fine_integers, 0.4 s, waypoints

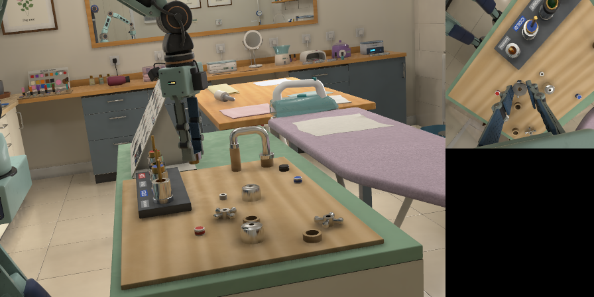R 485 -40 161, 2 -1 -100, 56 83 1, 35. Base. Camera 365 -1171 436, 16 96 -24, 98 -19 -10
48490,-3986,16083,9075,29840,-6,3467,0,0,0

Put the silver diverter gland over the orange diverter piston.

41387,1384,18266,7587,30405,24,2564,-13,17,-2
